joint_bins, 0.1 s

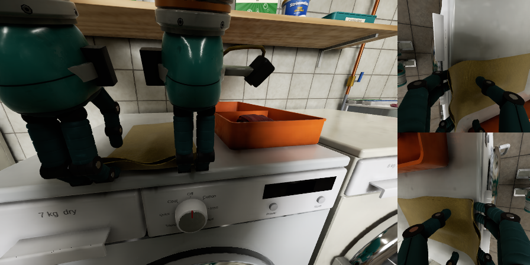R joints 118 45 -84 136 71 -90 -60, 382 -35 33, 40 -1 -92, -92 1 -40, 42, tips 0 -32 146, 12 26 147, -12 26 147. L joints 145 51 -114 142 -108 62 124, 380 81 31, 39 -1 -92, 92 0 39, 39, tips 0 31 145, 12 -26 147, -12 -25 146. Torso joints 399. Base. Head -10 18. Camera 190 -16 120, 94 -16 -31, -17 -99 0

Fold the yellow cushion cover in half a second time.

128 127 128 129 128 128 129 64 128 129 128 128 127 128 128 127 128 128 128 128 128 128 128 128 62 128 127 128 128 129 128 128 129 128 128 128 128 128 128 128
